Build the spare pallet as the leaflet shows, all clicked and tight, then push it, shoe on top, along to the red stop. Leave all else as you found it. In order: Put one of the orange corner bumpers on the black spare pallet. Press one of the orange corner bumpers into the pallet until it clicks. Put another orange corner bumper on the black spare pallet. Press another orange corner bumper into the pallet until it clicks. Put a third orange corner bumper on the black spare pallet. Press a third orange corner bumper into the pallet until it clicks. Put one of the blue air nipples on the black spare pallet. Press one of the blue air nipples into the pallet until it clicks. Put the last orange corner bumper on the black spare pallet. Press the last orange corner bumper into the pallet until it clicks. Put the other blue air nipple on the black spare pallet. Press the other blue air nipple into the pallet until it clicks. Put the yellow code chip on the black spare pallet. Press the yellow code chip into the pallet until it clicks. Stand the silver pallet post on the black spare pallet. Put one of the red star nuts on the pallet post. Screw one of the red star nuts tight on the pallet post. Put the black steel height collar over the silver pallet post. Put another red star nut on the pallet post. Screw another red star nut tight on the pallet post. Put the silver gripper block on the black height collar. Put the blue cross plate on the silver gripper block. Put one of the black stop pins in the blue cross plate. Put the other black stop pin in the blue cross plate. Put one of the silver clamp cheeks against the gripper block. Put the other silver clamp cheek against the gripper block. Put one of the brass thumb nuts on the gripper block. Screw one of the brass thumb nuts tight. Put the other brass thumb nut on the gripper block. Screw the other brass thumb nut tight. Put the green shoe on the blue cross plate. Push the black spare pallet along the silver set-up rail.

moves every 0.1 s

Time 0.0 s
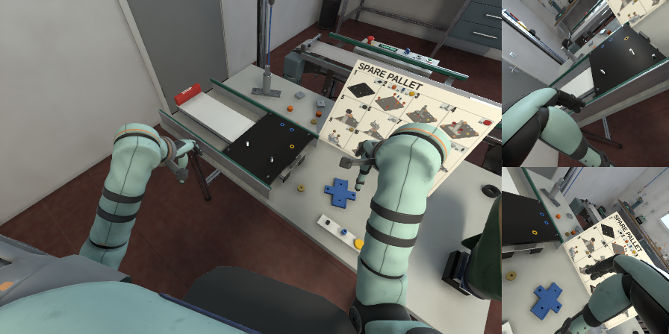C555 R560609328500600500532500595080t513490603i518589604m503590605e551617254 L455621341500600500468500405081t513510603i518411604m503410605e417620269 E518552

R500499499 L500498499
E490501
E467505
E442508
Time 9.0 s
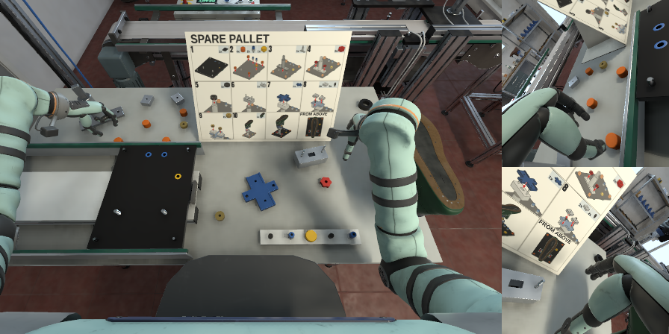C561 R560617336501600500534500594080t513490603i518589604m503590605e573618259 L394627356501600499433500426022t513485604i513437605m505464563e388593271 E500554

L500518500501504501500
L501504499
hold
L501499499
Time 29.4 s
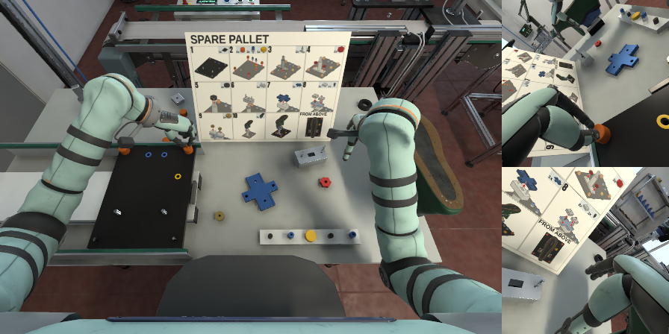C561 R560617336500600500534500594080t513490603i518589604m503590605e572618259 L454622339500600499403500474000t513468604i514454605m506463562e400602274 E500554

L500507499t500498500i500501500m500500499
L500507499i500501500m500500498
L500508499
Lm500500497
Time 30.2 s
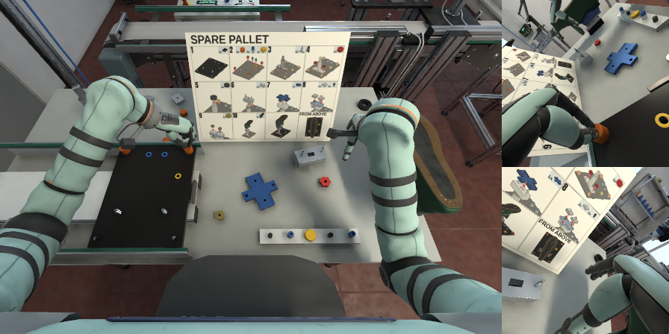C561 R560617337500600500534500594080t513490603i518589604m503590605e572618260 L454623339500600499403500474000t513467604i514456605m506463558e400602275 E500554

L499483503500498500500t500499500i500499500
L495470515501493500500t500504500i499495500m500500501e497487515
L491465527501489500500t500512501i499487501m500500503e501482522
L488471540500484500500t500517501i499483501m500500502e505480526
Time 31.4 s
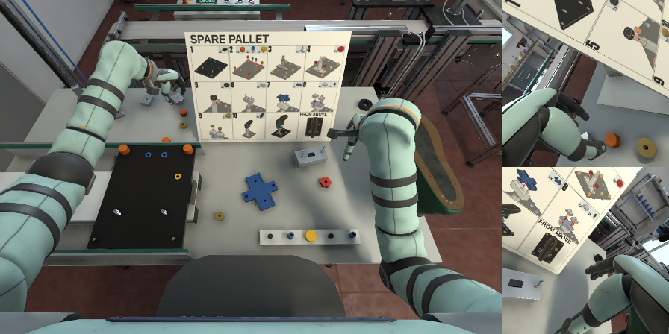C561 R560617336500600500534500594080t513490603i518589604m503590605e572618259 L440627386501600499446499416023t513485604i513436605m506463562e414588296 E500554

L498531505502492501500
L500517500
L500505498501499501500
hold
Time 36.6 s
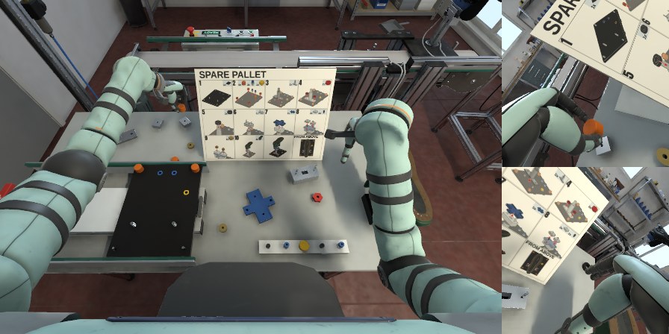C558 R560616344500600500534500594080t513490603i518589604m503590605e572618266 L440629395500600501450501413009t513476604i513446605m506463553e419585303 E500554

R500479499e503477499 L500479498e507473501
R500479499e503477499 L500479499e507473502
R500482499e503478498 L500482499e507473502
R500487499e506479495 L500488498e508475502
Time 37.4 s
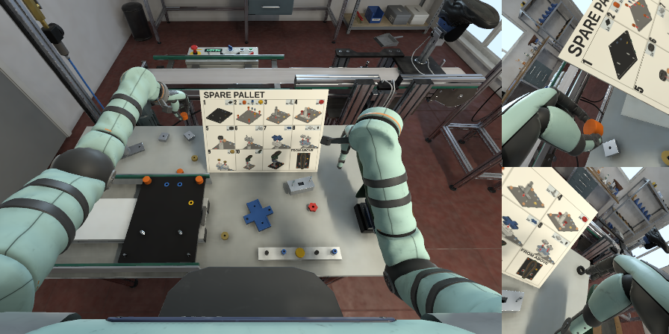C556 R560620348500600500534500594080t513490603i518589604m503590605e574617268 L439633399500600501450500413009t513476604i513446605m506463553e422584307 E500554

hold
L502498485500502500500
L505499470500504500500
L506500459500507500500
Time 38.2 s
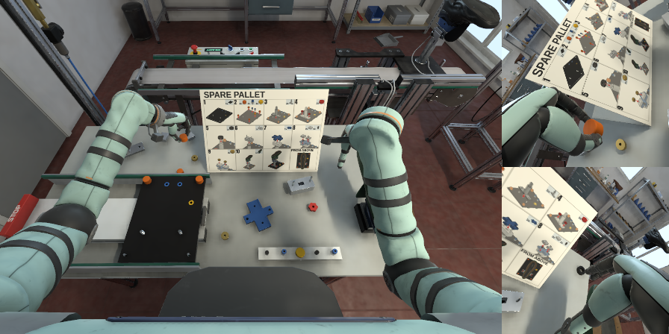C556 R560619348500600500534500594080t513490603i518589604m503590605e574617268 L443634372500600501434501425009t513476604i513446605m506463553e410603286 E500554

L508504450499515500500
L508504449498516499500e488513470
L507505449498517499500
L507505450499517500500
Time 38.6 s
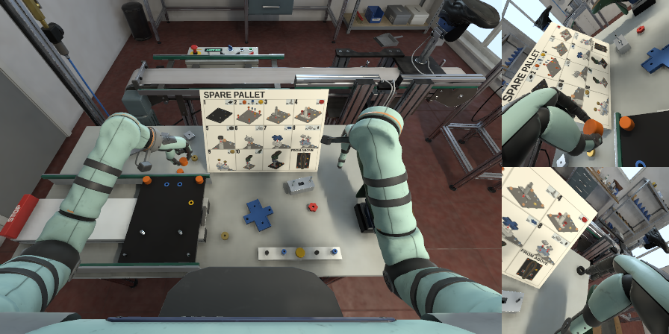C556 R560620348500600500534500594080t513490603i518589604m503590605e574617268 L446637350500600501418500442009t513476604i513446605m506463553e404610271 E500554

L507505450499517500500
L507506450499517499500e489505471
L507506450499517499500e491504471
L507506450498517500500e491502472
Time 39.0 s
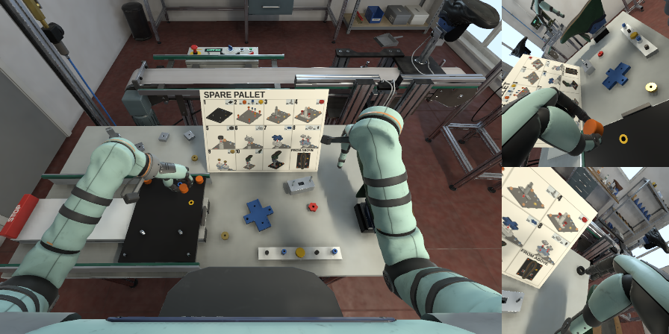C556 R560620348500600500534500594080t513490603i518589604m503590605e574617268 L449640328500600501406500465009t513476604i513446605m506463553e398612257 E500554

L507507451498516500500e492501472
L507509451499515500500e493501470
L508510450499514500500e495501468
L507511451499512499500e498501466
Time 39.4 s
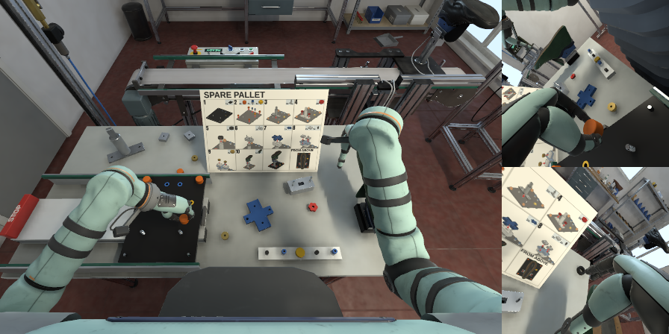C556 R560620348500600500534500594080t513490603i518589604m503590605e574617269 L452644307500600501401500487009t513476604i513446605m506463553e396613243 E500554

L506513454499511499500e500501466
L506516463499508500500
L504516475499505500500
L502509487499503500500
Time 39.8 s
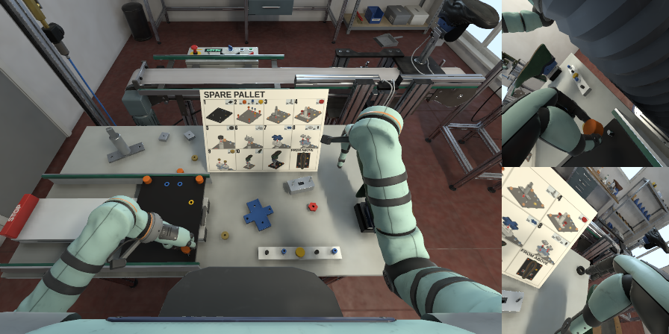C556 R560619348500600500534500594080t513490603i518589604m503590605e574617269 L454651291500600500400500499009t513476604i513446605m506463553e397613231 E500554

hold
hold
hold
hold
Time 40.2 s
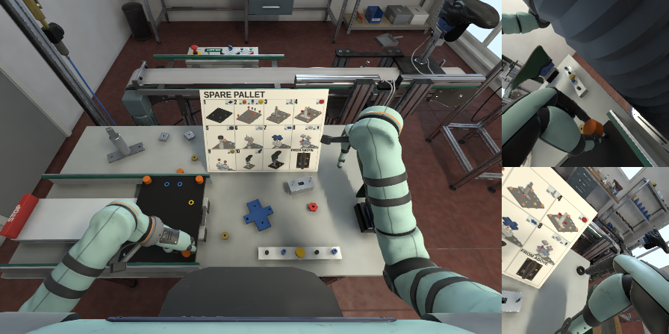C556 R560619348500600500534500594080t513490603i518589604m503590605e574617269 L454652290500600499400500500009t513476604i513446605m506463553e397613230 E500554

hold
L500505500
L500511500
L501511500
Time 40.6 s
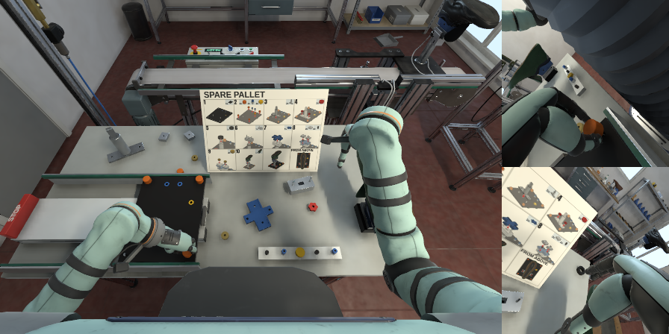C556 R560619348500600500534500594080t513490603i518589604m503590605e574617269 L454655290500600499400500500009t513476604i513445605m506463553e398614230 E500554

L501508500
L500504499
hold
hold
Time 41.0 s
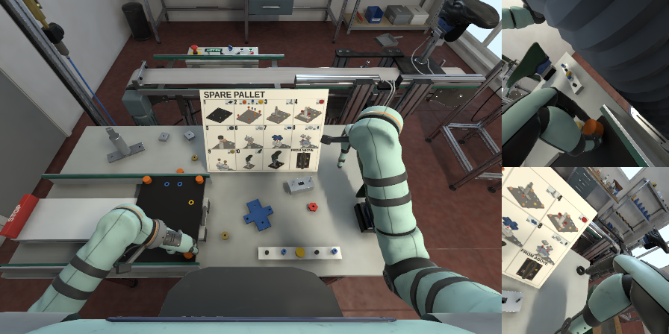C556 R560619348500600500534500594080t513490603i518589604m503590605e574617269 L454657290500600499400500500009t513476604i513445605m506463553e399614229 E500554

hold
L500502499
L500504499t502492498i501509498e506503497
L501502500t500497499i500503499e505502498
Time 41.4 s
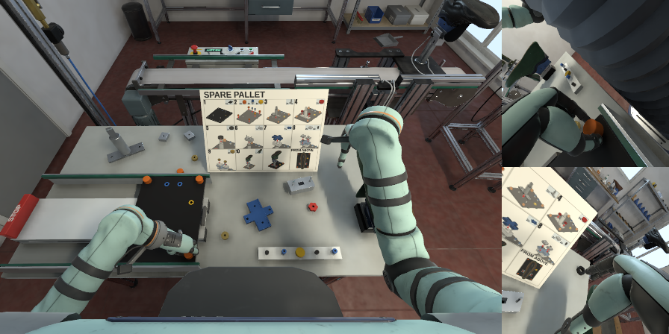C556 R560619348500600500534500594080t513490603i518589604m503590605e574617269 L454659290500600499400500500010t513476604i513445605m506463553e400615228 E500554

Lt500501500i500499500
L500499499
Lt499501500i500498500
Lt500502500i500497500
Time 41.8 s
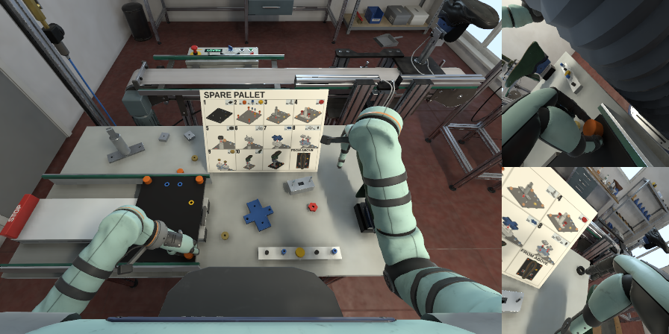C556 R560620348500600500534500594080t513490603i518589604m503590605e574617269 L454659290500600499400500500013t513478604i513443605m506463553e400615228 E500554

Lt500506500i500494500m500500501
Lt500507500i500494500m500501505
Lt500505500m500501506
Lm500501506
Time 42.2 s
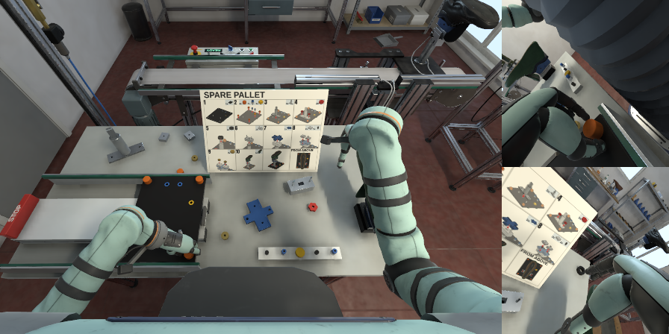C556 R560620348500600500534500594080t513490603i518589604m503590605e574617269 L454659290500600499400500500021t513484604i513437605m506464557e400615228 E500554

Li500499500m499500505
hold
hold
hold
L500493499
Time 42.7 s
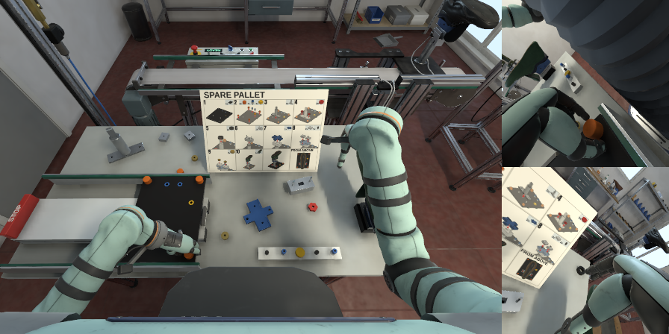C556 R560620348500600500534500594080t513490603i518589604m503590605e574617269 L454659290500600499400500500022t513485604i513437605m505464562e400615228 E500554

L501488499
L501488499
L501489499
L501493499
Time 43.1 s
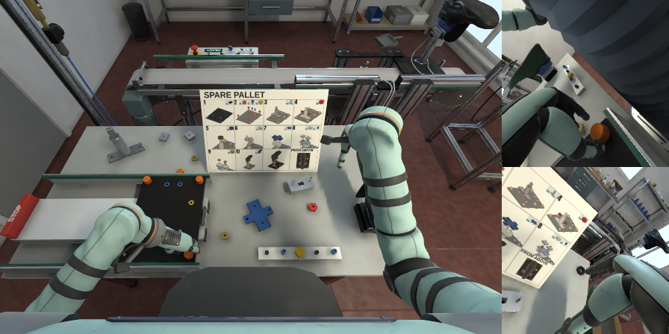C556 R560620348500600500534500594080t513490603i518589604m503590605e574617269 L455655290500600499400500500022t513485604i513437605m505464562e398614230 E500554

hold
hold
Lt500497500i500503500
Lt500495500i500505500
Li500505500
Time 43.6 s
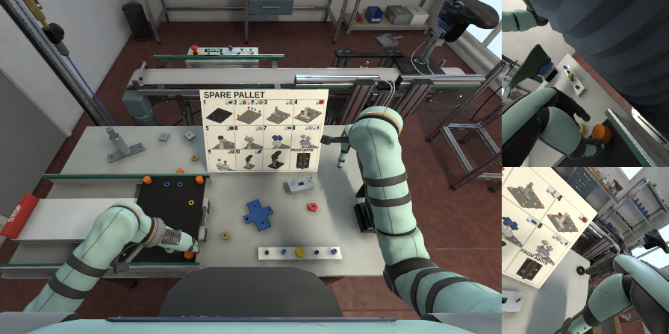C556 R560620348500600500534500594080t513490603i518589604m503590605e574617269 L455654290500600499400500500018t513482604i513439605m505464562e398614230 E500554

Lt500496500i500505500
Lt500496500i500505500
Lt500496500i500505500
Lt500496500i500505500
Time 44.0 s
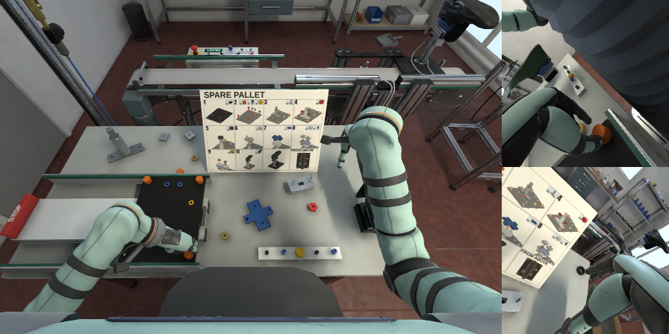C556 R560620348500600500534500594080t513490603i518589604m503590605e574617269 L455654290500600499400500500011t513477604i513445606m505464562e398614230 E500554

Lt500496500i500506500
L500498499t499496500i500506500
Lt499496500i500505500
Lt499496500
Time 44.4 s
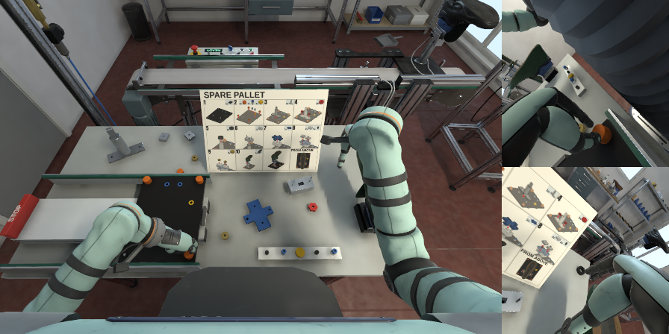C556 R560620348500600500534500594080t513490603i518589604m503590605e574617269 L455654290500600499400500500003t512473604i513451606m505464562e398614230 E500554

L500499499t500496500
Lt501496499i501505498
Lt500498500i500501500
L500499499t500499500
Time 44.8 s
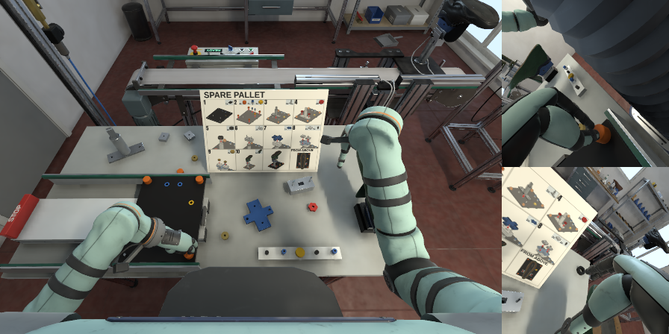C556 R560620348500600500534500594080t513490603i518589604m503590605e574617269 L455654290500600499400500500000t513469604i514454605m505464562e398614230 E500554

L500502499
L500506499i500499500
L501507499
L500507499
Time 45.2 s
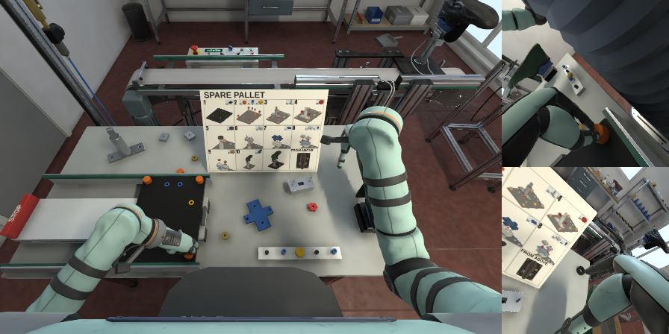C556 R560620348500600500534500594080t513490603i518589604m503590605e574617269 L455656290500600500400500500000t513470604i514453605m505464562e398614229 E500554

hold
L500506500t500499500
hold
hold
L501494500e501501500
